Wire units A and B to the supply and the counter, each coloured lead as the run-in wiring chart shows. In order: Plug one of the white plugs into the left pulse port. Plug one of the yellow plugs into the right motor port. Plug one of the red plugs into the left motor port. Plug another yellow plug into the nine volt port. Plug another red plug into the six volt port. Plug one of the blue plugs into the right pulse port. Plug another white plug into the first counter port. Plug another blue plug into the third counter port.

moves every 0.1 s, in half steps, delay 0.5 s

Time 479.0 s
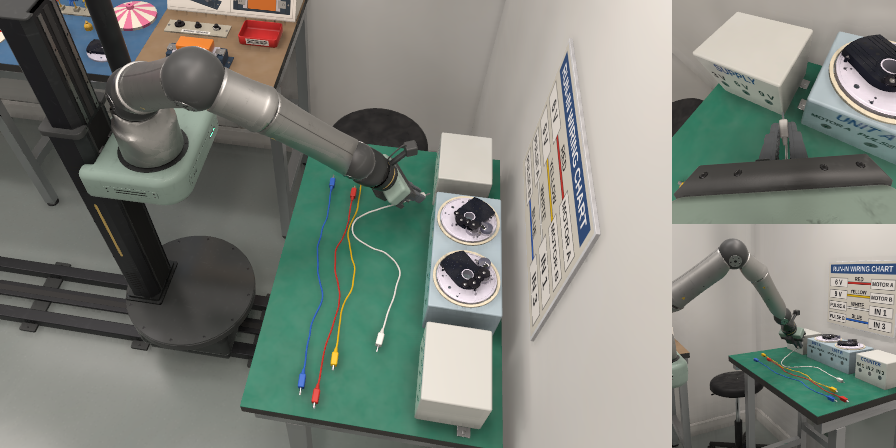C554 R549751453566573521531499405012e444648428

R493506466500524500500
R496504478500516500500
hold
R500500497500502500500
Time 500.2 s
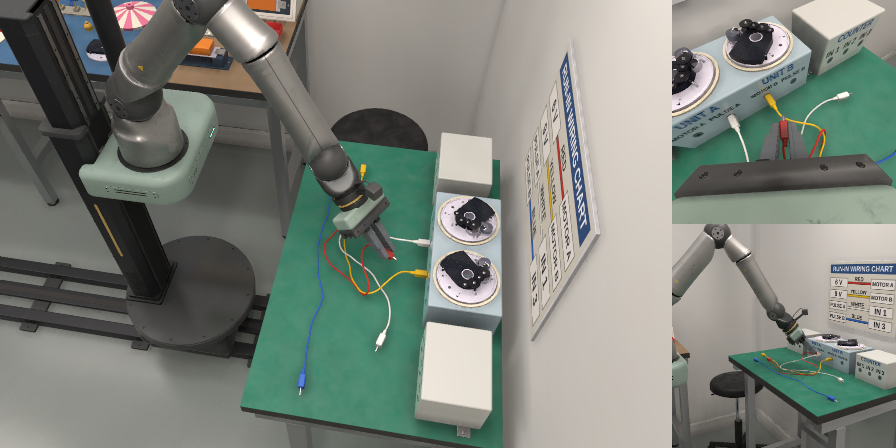C554 R530745413555573459441500420012e448630459

R526524536502476499500
R514514519502486499500
R507506510500492500500
hold
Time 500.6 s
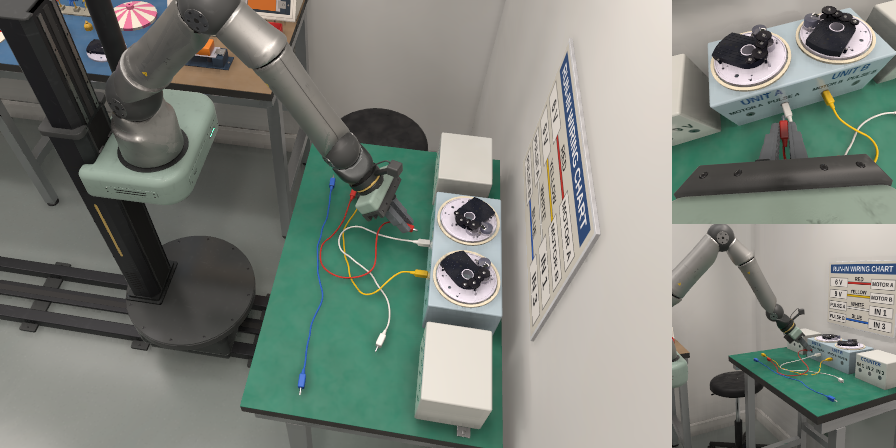C554 R542748432564573476464500407012e450633456

hold
hold
hold
R503502500
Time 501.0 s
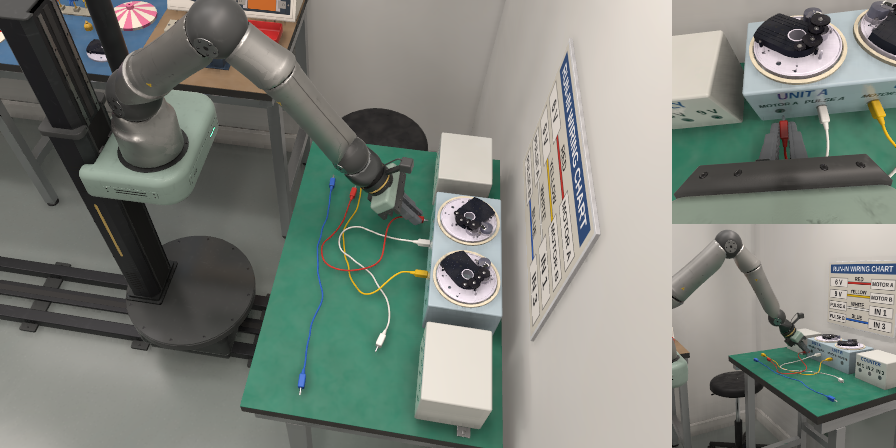C554 R548753440567573488483500402012e453639449

R507502500
R512502499
R512500499
R510500497
R510502497
R513502498
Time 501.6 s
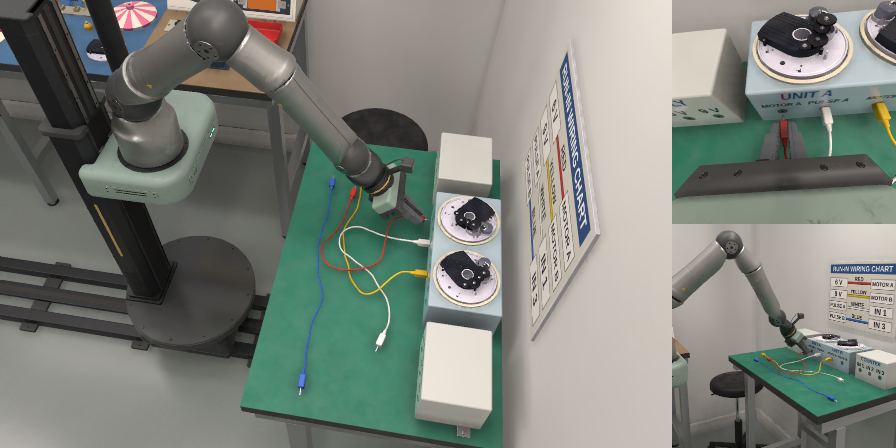C554 R548754441567573489484500401012e453640448

R515502497
R519502496
R519502496
R518502497
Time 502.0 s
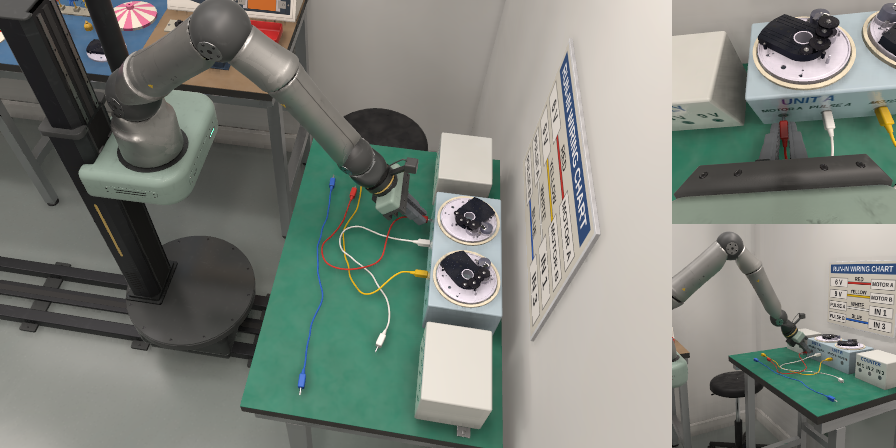C554 R550754441567573489484500401012e455640449

hold
hold
R504502499
R497502500
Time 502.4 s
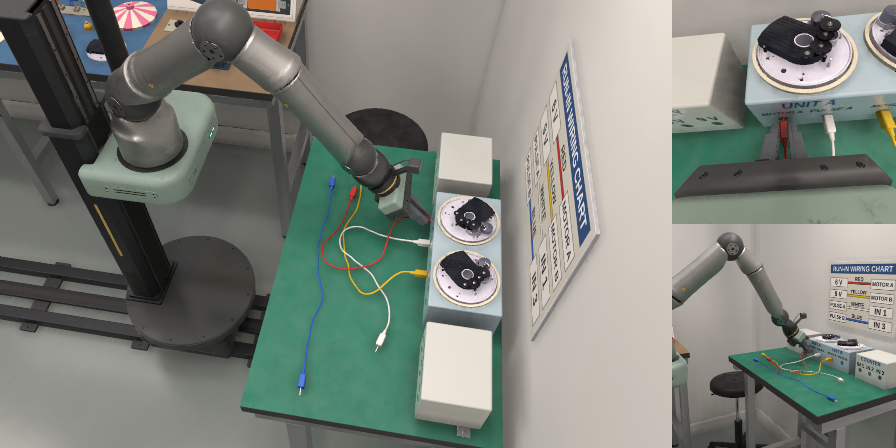C554 R552754441567574489484500401012e455641450

hold
hold
R497502500500500500515
hold
hold
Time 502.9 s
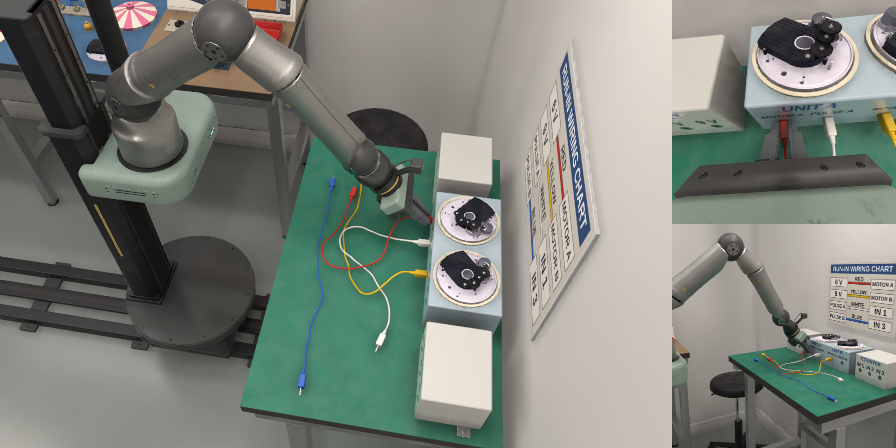C554 R552754440567573489484500401012e456641450

R500498500
hold
hold
hold
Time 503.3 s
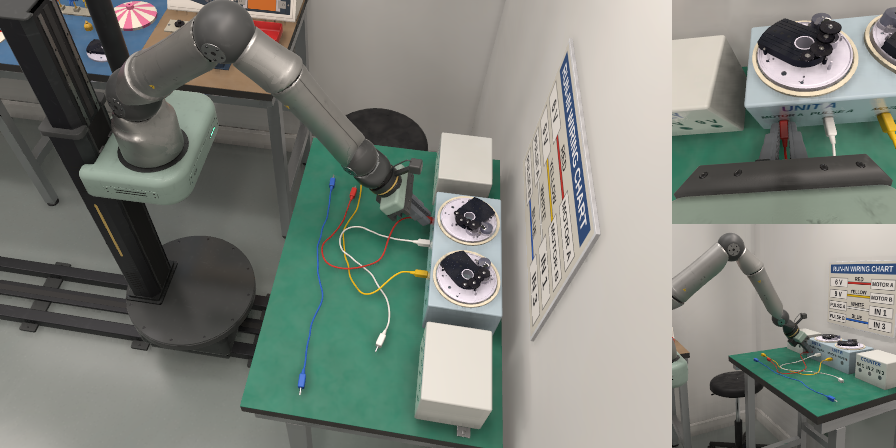C554 R552754440568573489484500401024e455641449

R496490501
R490480503
R480474507500492500500
R472476513500484500500
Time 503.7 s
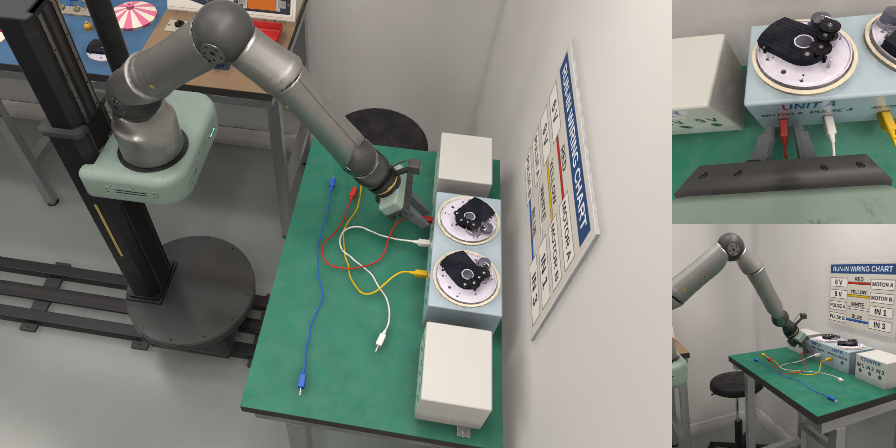C554 R552754440568573489484500401027e455641449

R470484519501476502500
R473494527501468502500
R475498530500464500500
R476500532500462500500
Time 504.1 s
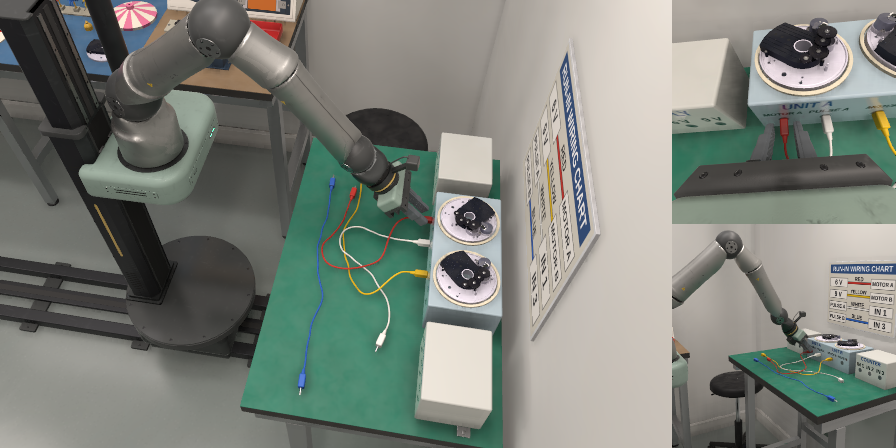C554 R550751441568573489485500401027e454639450

R479500535500464500500
R477500534502464499500
R477500536502464499500
R477500534501464502500
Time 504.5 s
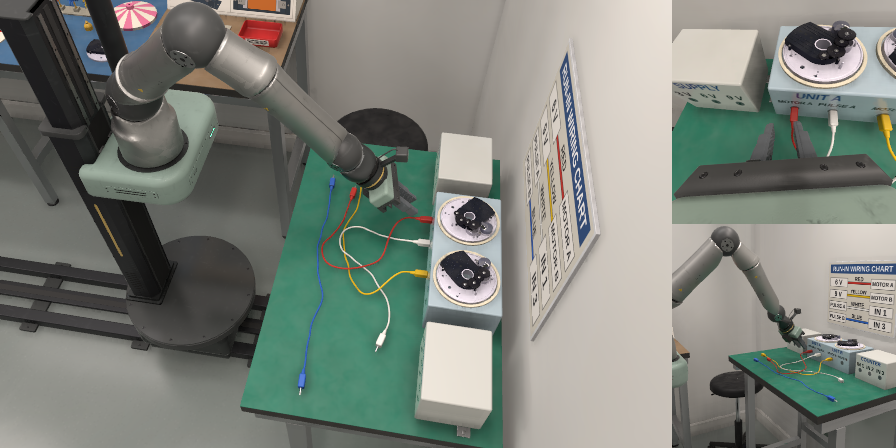C554 R544748446568573503505500400027e445637441

R479500535501464502500
R477500534502464499500
R476502532502464499500e485536462
R477502534500464500500e491532470
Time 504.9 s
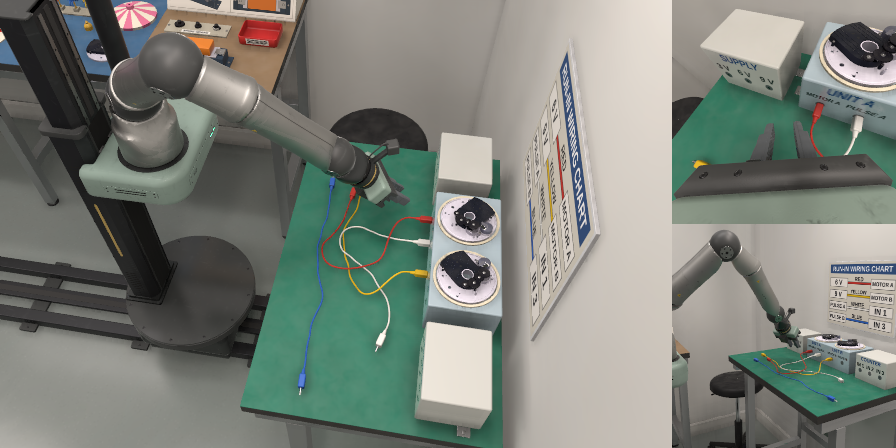C554 R539748453565573522532499405027e438642428

R476500535500464500500e493534473
R475500530500464500500
R476500532500464500500
R475500533501464502500
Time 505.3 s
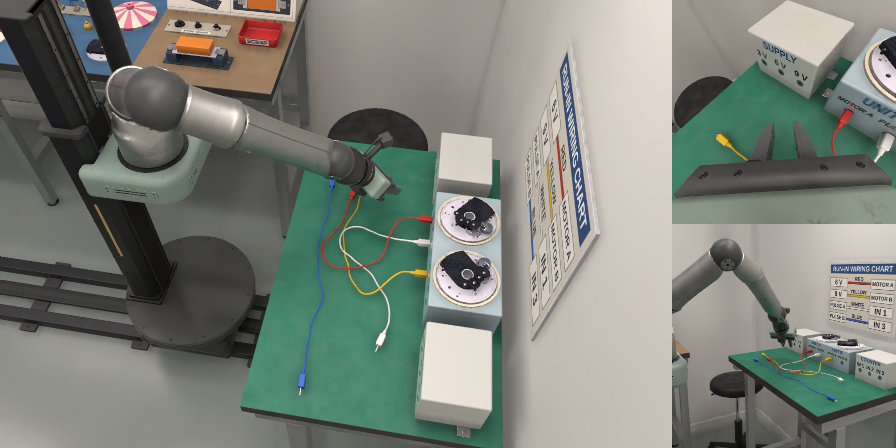C554 R534748461556573539557500418027e432650417

R473502532501464502500
R475504530500464500500
R475512530500464500500
R477520529500464500500
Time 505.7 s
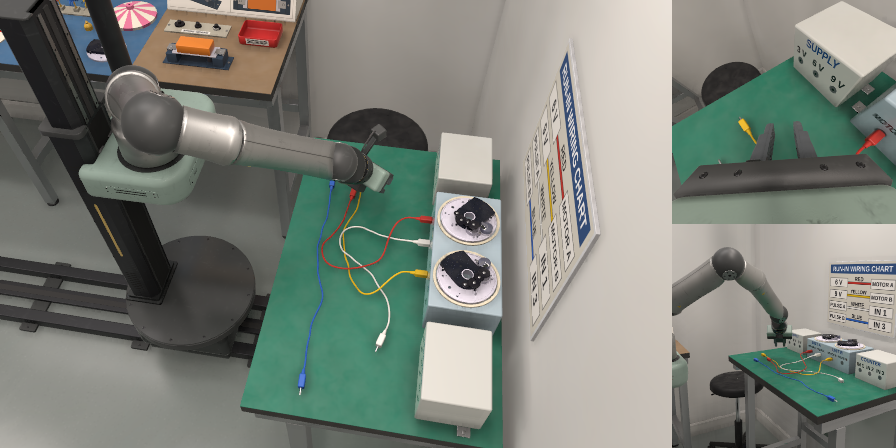C554 R528748468544573552577499436027e430657412

R480524524500466500500
R481524518500468500500
R488518511500478500500
R493512507500486500500
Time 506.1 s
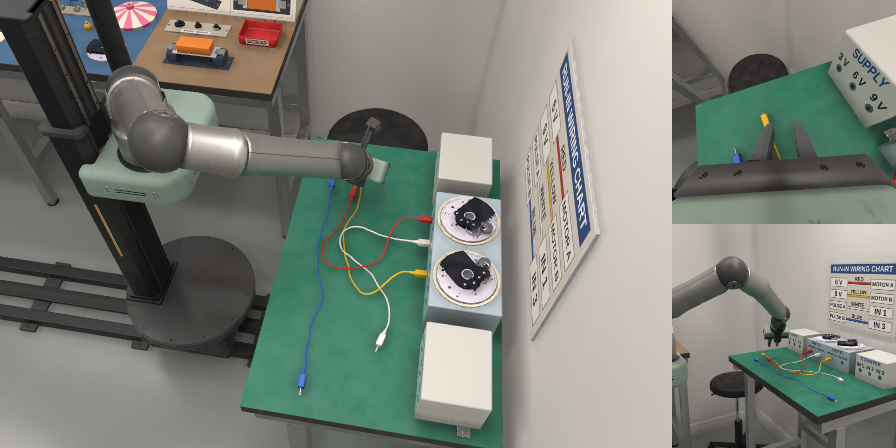C554 R523749475527573562592500460027e432663408

R497506502500492500500
hold
hold
hold
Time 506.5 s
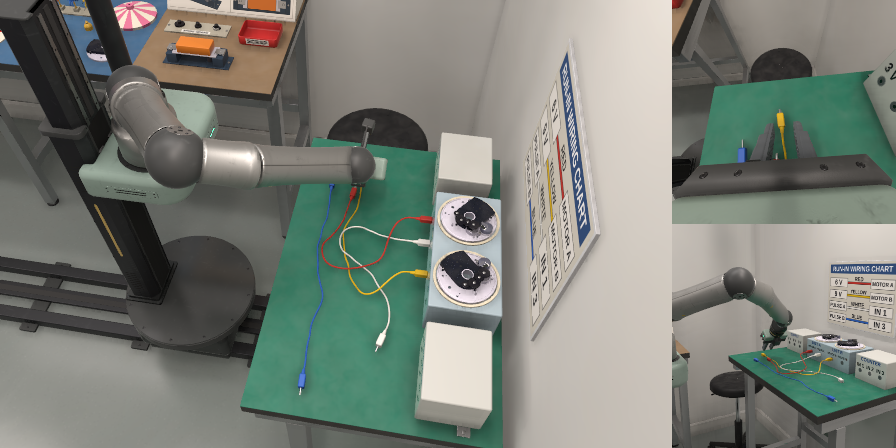C554 R518754480511573567599499484027e436671407

R503510510
R502522520
R503528525
R503528525
R501522519
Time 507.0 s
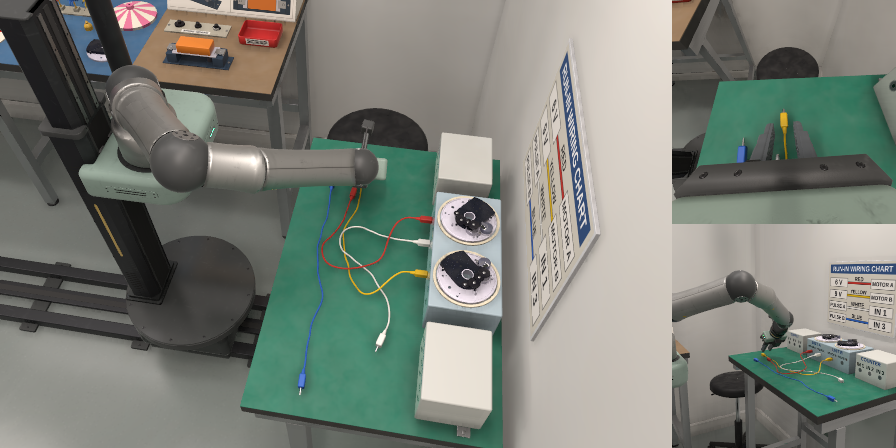C554 R518755480508573568599499489027e438674407

R500514510
hold
R501500502
R500500500500502500473
